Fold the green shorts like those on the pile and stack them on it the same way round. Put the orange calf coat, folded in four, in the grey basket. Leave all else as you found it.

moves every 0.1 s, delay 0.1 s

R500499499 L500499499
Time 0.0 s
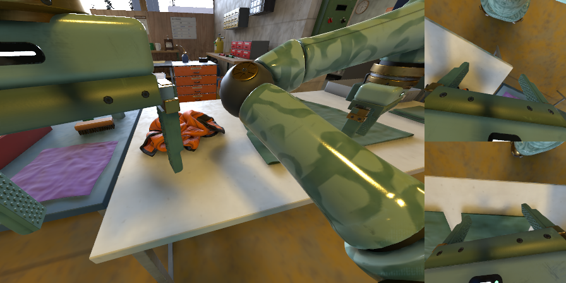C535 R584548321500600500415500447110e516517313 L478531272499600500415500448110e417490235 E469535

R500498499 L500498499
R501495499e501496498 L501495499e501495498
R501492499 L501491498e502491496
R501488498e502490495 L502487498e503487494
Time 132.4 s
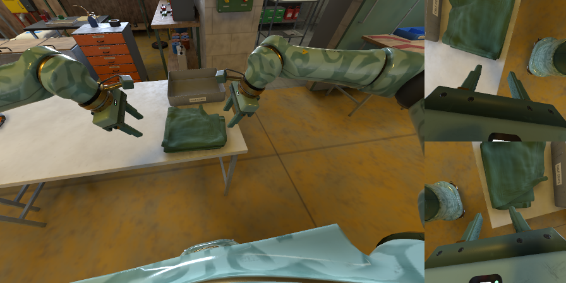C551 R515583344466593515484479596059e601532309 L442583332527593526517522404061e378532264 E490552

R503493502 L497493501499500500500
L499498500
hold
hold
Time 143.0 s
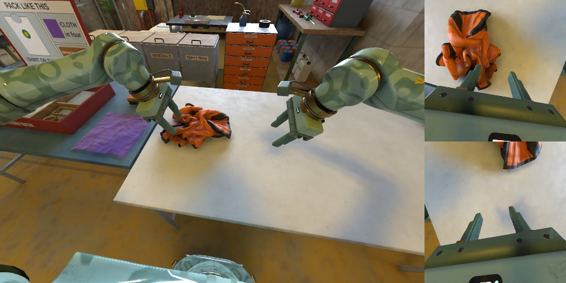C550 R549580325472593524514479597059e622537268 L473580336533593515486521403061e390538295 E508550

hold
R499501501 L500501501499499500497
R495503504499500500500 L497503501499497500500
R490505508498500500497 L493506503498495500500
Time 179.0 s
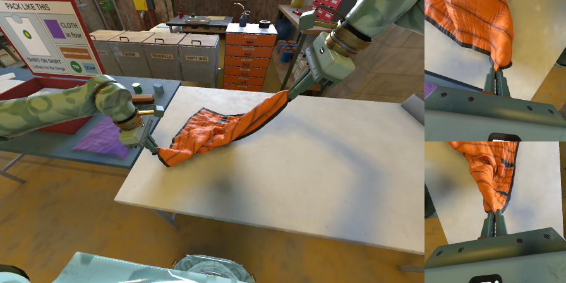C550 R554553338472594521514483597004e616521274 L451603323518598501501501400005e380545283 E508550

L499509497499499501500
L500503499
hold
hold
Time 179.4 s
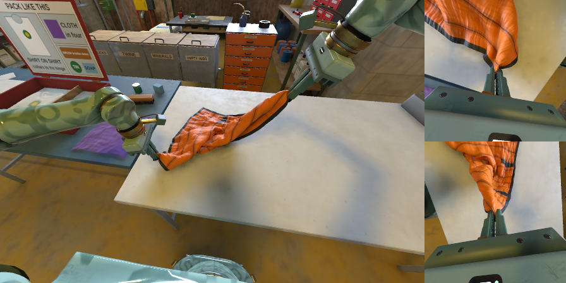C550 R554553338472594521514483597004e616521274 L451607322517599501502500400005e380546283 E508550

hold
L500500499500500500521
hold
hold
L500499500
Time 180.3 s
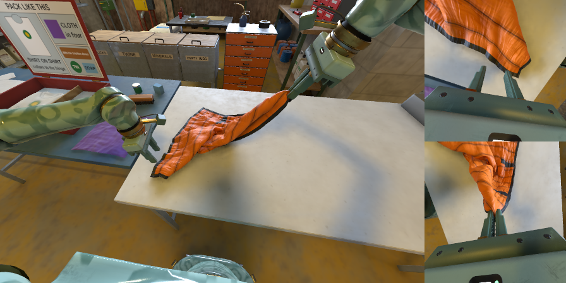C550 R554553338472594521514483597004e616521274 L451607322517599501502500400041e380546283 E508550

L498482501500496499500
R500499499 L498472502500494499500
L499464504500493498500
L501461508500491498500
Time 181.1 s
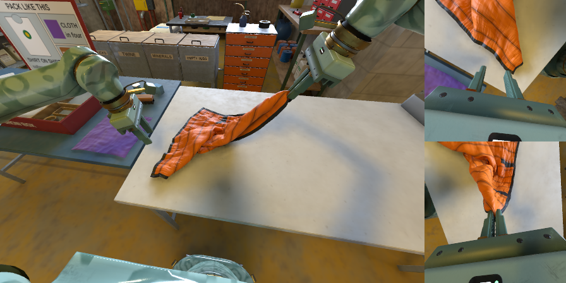C550 R554553338472594521514483597004e616521274 L451586328522598505522500402041e380540284 E508550

L513489533503486495500
L516491536503487495500
L517492537503488495500e518498518
L517493537503489495500
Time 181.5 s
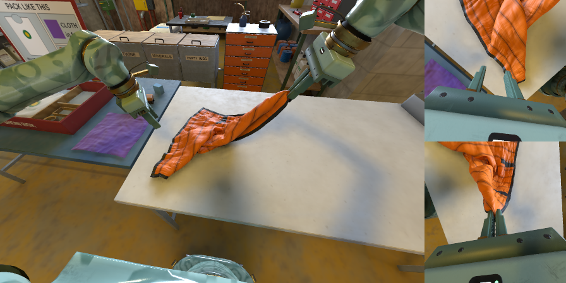C550 R554553338472594521514483597004e616521273 L457580343527595513542501409041e387540292 E508550

L517494537503490496500
L518496536503490496500
L518496537503489496500
L519497536503487495500
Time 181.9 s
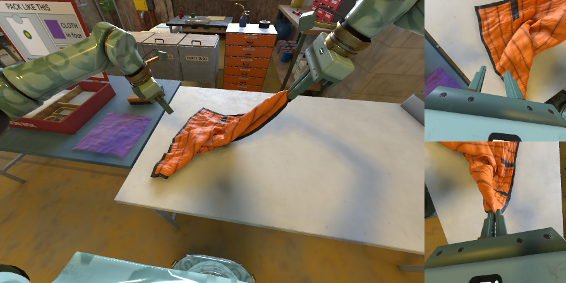C550 R554554338472594521514483597004e616521274 L463579357530593520554501416041e394540298 E508550

L520497535503487495500
L521501534504488496500
L522505533504490497500
L522512531504491497500
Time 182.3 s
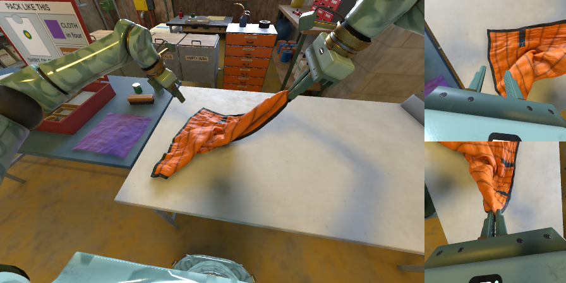C550 R554554338472594521514483597004e616521274 L473578373532590530569500428041e407542306 E508550

L523516529505492497500
L522521526505492498500
L522524524504492498500
L522527521504492497500
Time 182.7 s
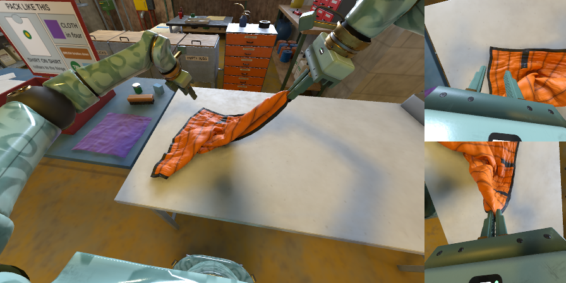C550 R554554338472594521514483597004e616521274 L481584384531587537576500435041e416545309 E508550

L520528518504493498500
L516524513503494498500
L512518509503496499500
L507509504
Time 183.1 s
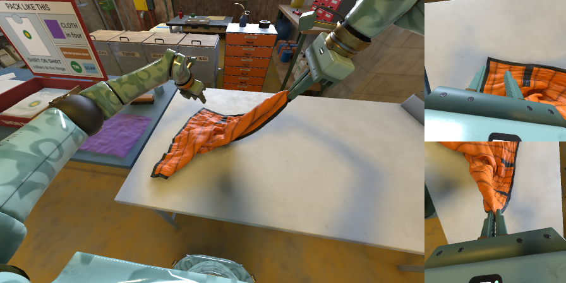C550 R554554338472594521514483597004e615521273 L490595392530585544583499444041e428552311 E508550

L502503501501499500500
hold
hold
L502503500
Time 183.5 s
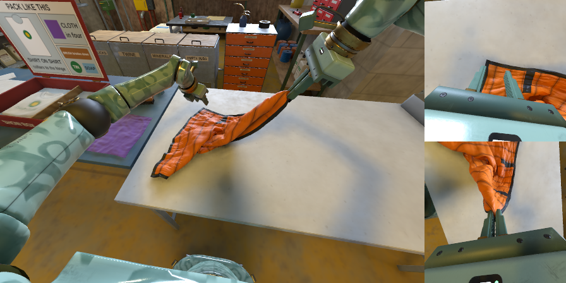C550 R554554338472594521514483597004e616521274 L491597393530584545584500445041e429553311 E508550

L504507502
L507511504
L509514506
L510516506
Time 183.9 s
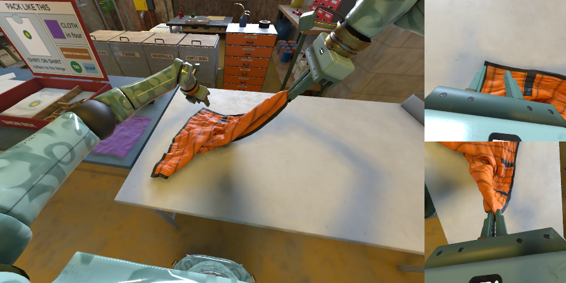C550 R554554338472594521514483597004e616521274 L493601395530584545584500445041e434554312 E508550

L509517506
L506518505
L504519503
L502516501
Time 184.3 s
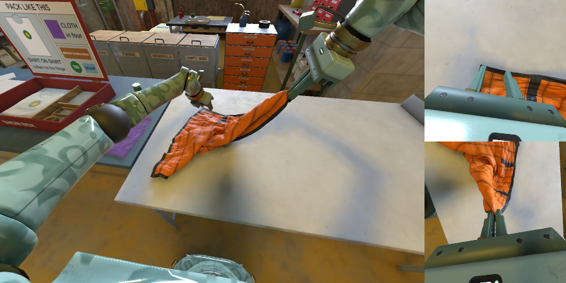C550 R554554338472594521514483597004e615521274 L496609397530584545584500445041e441557311 E508550

L502511501
L501505500
hold
hold
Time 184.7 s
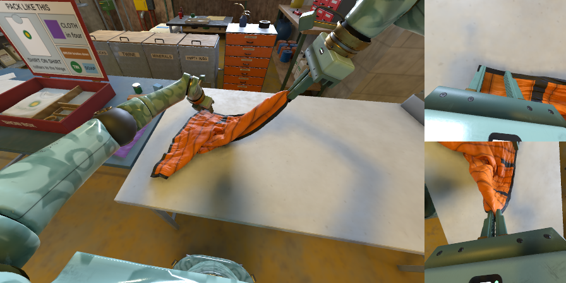C550 R554554338472594521514483597004e615521274 L497612398530584546584500445041e443558311 E508550

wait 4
L499498500
hold
hold
hold
L500500499
L500502499
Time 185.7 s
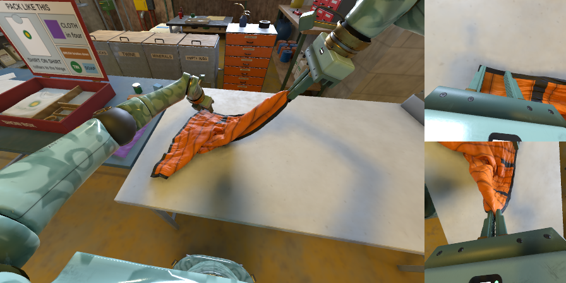C550 R554554338472594521514483597004e615521274 L497612398530584546584500445041e443558311 E508550

L500503499
L500503500
L500503500
L500504499
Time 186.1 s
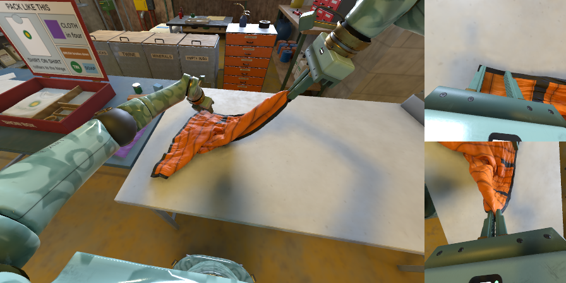C550 R554554338472594521514483597004e616521274 L497613398530584546584500445041e443559311 E508550

hold
hold
hold
hold
L500503500499500500495
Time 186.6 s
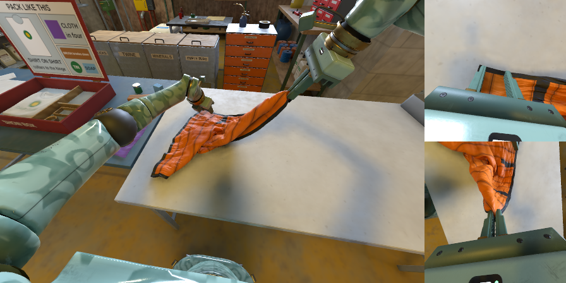C550 R554554338472594521514483597004e616521274 L497613398530583546584500445041e443559311 E508550

hold
hold
L500503499
L500503499500500500495
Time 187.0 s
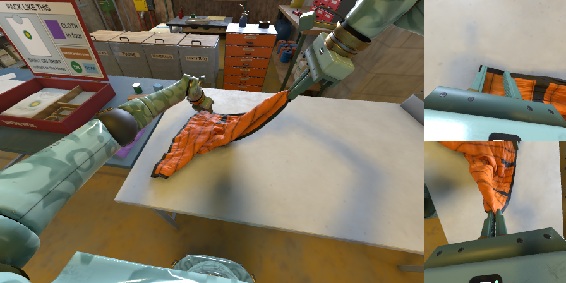C550 R554554338472594521514483597004e616521274 L497613398530584546584500445036e444559311 E508550

hold
hold
hold
L500503499499500500495
hold
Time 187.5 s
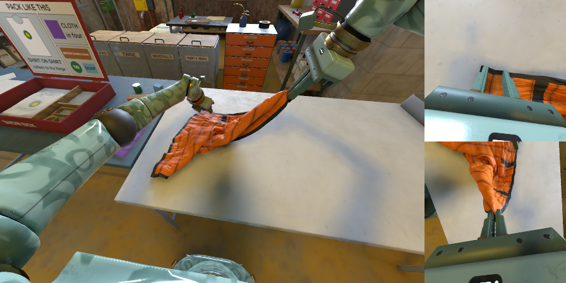C550 R554554338472594521514483597004e616521274 L497613398530583546584500445027e443559311 E508550

hold
L500504499500500500500
L500503499500500500495
hold
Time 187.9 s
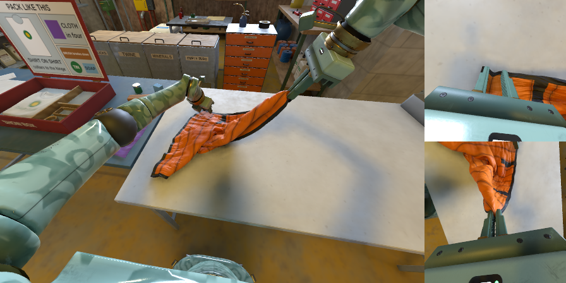C550 R554554338472594521514483597004e616521274 L497613398530583546584500445022e443559311 E508550

hold
hold
L500504500499500500495
hold
L500503499
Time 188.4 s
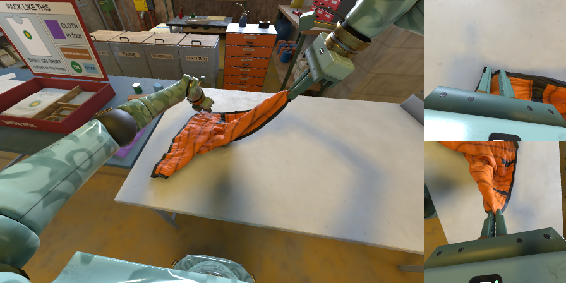C549 R554554338472594521514483597004e616521274 L497613398530584546584500445017e443559311 E508550

hold
L500503500500500500495
hold
hold
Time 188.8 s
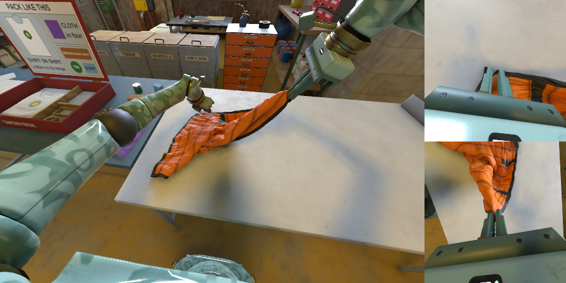C550 R554554338472594521514483597004e616521274 L497613398530583546584500445013e443559311 E508550

hold
L499503499500500501494
L499503499500500501494
hold
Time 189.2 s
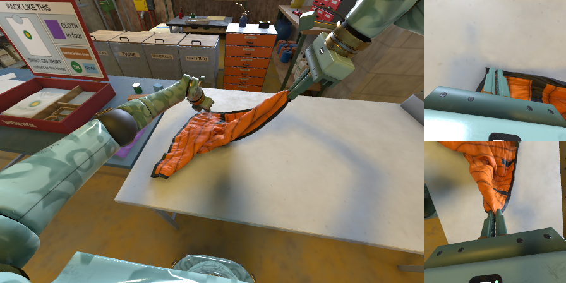C550 R554554338472594521514483597004e616521274 L497613398530583546584500445005e443559311 E508550

L500504499499500500500
hold
L500503499
hold
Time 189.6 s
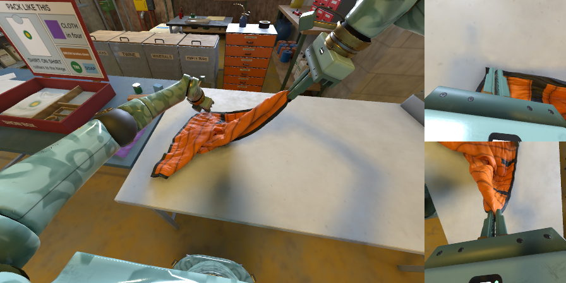C550 R554554338472594521514483597004e616521274 L497613398530583546584500445005e443559311 E508550

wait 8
L500504499
hold
L500503499
hold
hold
hold
hold
hold
L500504499
hold
L500503499
hold
hold
hold
hold
hold
hold
L500504499
hold
L500503499
hold
hold
hold
hold
hold
L500504499
hold
L500503499
hold
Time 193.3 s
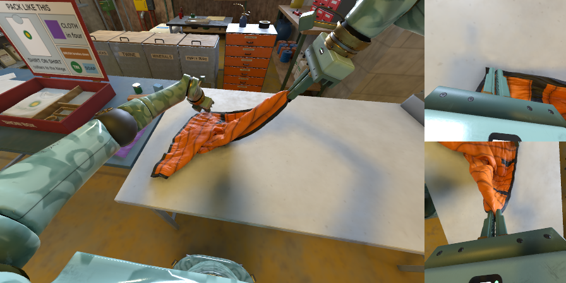C550 R554554338472594521514483597004e616521274 L497613398530584546584500445005e443559311 E508550

hold
hold
hold
hold
hold
L500504499
hold
L500503499
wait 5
L500500500500500500500
hold
L500500500500500500495
hold
L500499500
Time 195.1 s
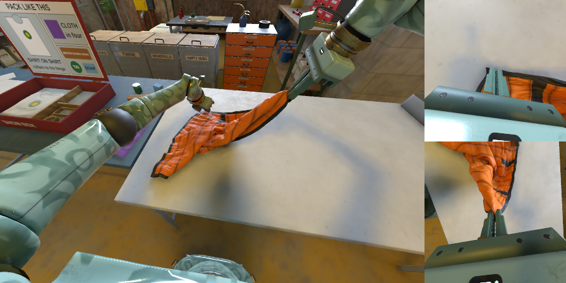C550 R554554338472594521514483597004e616521274 L497613398530583546584500445000e443559311 E508550

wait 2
L500500499
hold
L500500499500500500512
hold
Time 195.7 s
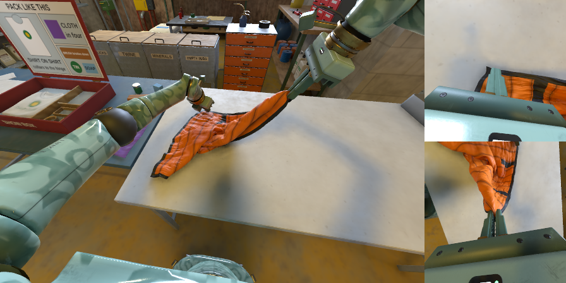C550 R554554338472594521514483597004e616521274 L497613398530584546584500445000e443559311 E508550

hold
hold
hold
hold
L500500500500500500494
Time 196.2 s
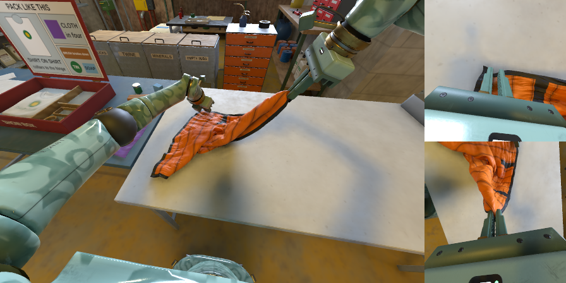C550 R554554338472594521514483597004e615521274 L497613398530584546584500445012e443559311 E508550

L500500500500500500494
L500499499500500500495
hold
hold
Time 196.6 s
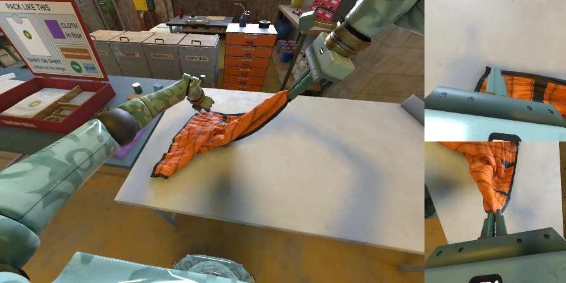C550 R554554338472594521514483597004e615521274 L497613398530584546584500445000e443559311 E508550

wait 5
L499499498499500501512
L499498497497500501536
L500493495496500502500
L500489494495500503512
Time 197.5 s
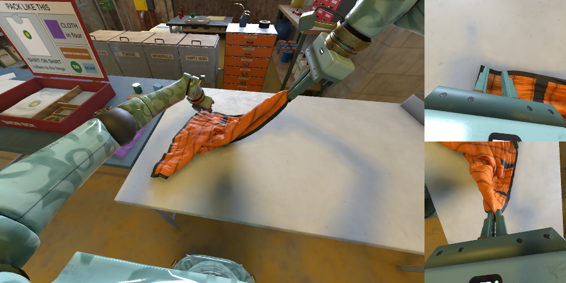C550 R554554338472594521514483597004e616521274 L497612397529585544584499445036e444557311 E508550

L500488494496500503500
L499490496497500502500
L499495498
hold
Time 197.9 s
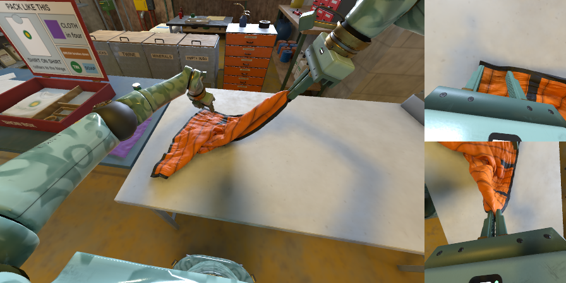C550 R554554338472594521514483597004e615521274 L496608395526588539584500445049e445554312 E508550

hold
hold
hold
L500502500
L500505500
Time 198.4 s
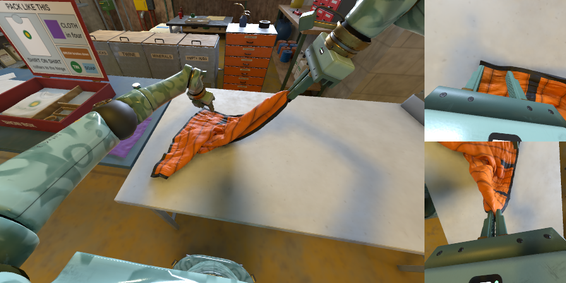C550 R554554338472594521514483597004e616521274 L497608395526588539584500445049e445554312 E508550

L500509500
L500510500
L501509500
L501507501
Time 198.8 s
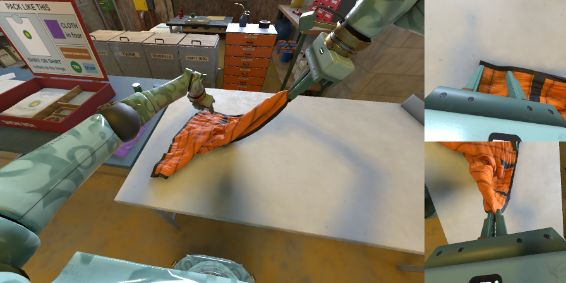C550 R554554338472594521514483597004e616521274 L497612396526588539584500445049e447556311 E508550

hold
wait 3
L500501499
hold
L500502499
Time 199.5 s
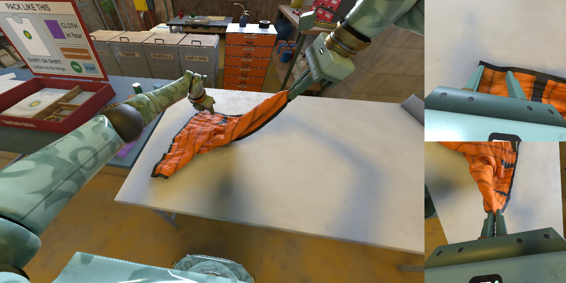C550 R554554338472594521514483597004e616521274 L497613396526588539584500445049e448556311 E508550

L500503499
hold
hold
L500503499
hold
L500504499
hold
L500503499499501501495
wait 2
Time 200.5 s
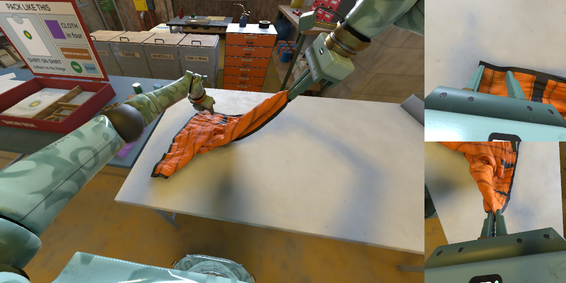C550 R554554338472594521514483597004e615521274 L497613396526588539583500444044e449556311 E508550

hold
L499504499500500500496
hold
L499503500500499500497
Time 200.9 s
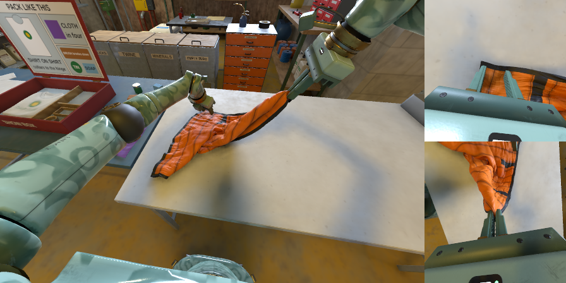C550 R554554338472594521514483597004e615521274 L497613396526588539583500444040e449556312 E508550

hold
L499504499499500500497
hold
L500504499500500500496
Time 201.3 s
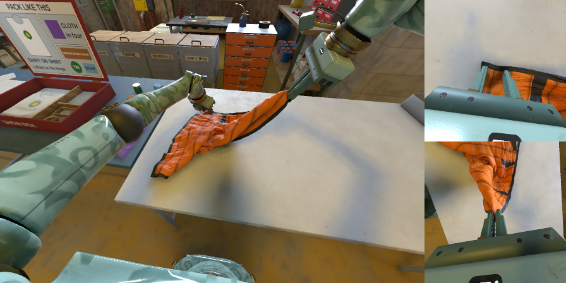C550 R554554338472594521514483597004e615521274 L497613396526588539583500445035e448556311 E508550

hold
L499503499499500500496
hold
L500504500499500501497
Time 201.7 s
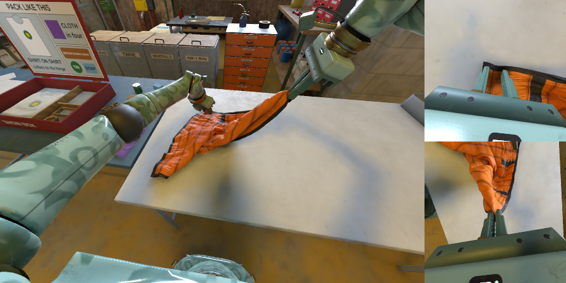C550 R554554338472594521514483597004e615521274 L497613396526588539583500445028e448556311 E508550

L499504499500500501500
L499503499500500500497
hold
L499504500500500500496
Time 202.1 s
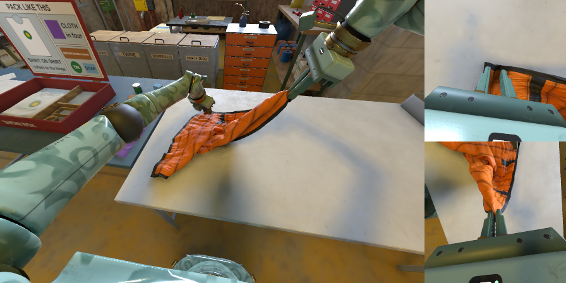C550 R554554338472594521514483597004e616521274 L497613396526588539583500444022e448556311 E508550

hold
L500504500500500501491
L500504500499499501491
L500503499499500500495
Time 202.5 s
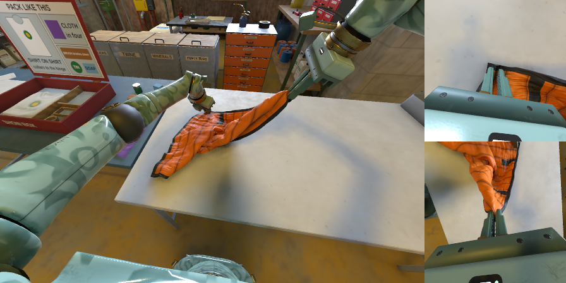C550 R554554338472594521514483597004e616521274 L497613397526588539583500445011e449556312 E508550

L500504499500500500495
hold
hold
L500503499
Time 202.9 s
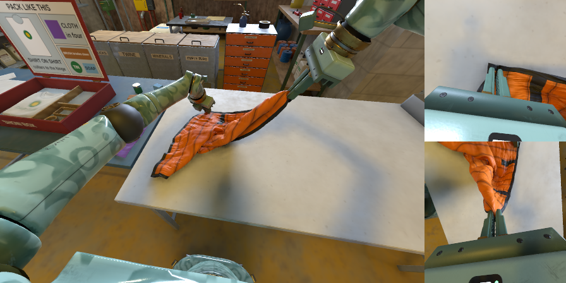C550 R554554338472594521514483597004e616521274 L497613397526588540583500445006e448556312 E508550

L500504499499500500490
hold
hold
L500503499
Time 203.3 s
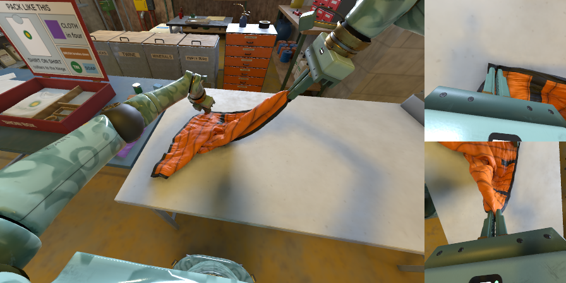C550 R554554338472594521514483597004e616521274 L497613397526588539583500445005e449556312 E508550

hold
L500504499
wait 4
R500500500500498498500 L500500498
R501499500499495497500 L499496498500499500500
R501498500498492495500 L497489497500497500500
R501498499497490493500 L495482496500496500500
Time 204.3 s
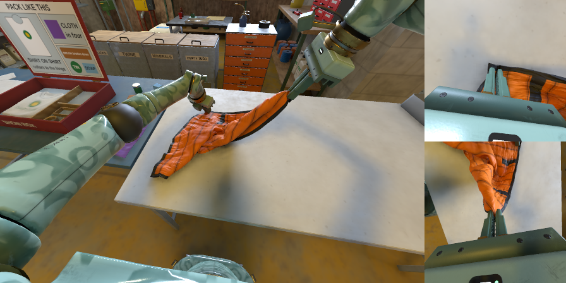C550 R554554338474594519511483598004e615520274 L497613396526588539584500445005e447556311 E508550

R501497498497489492500 L494477495500497500500
R502496499497488491500 L494476495500497500500
R503495499496488492500 L494476494500497500500
R502494499496488492500 L494476492500496500500
